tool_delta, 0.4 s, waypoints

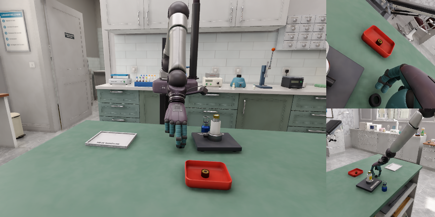R 63 267 577, 0 100 0, -6 0 -100, 37, tips 15 21 124, 24 72 125, 7 73 126, -10 40 66, -21 39 59. Camera 1131, 0 25 97, 100 -1 0

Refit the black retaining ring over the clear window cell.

R500500507500500498500t500500500i500500500m500500500r500500499l501500498
